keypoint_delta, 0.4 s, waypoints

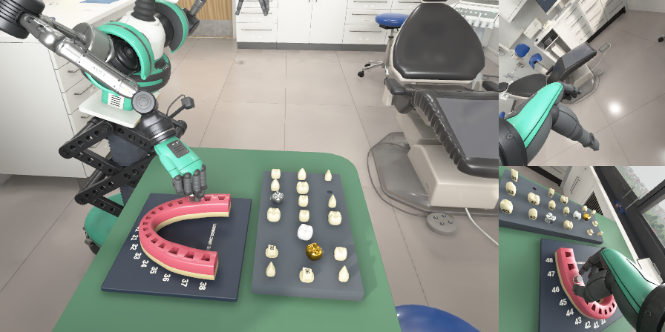R -133 511 666, -1 100 0, 77 1 -64, 12, tips 15 28 125, 15 65 126, 6 43 74, -10 40 66, -22 39 59. L 8 305 1631, 0 100 0, -99 0 11, 96, tips 15 12 123, 21 -106 124, 4 -106 125, -13 -107 122, -28 -104 102. Base. Camera 584, 0 55 84, 100 1 0

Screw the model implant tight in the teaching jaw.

R500499499500501486504500515t500500500i500499500m500500500r500500500l500501500 L500500500
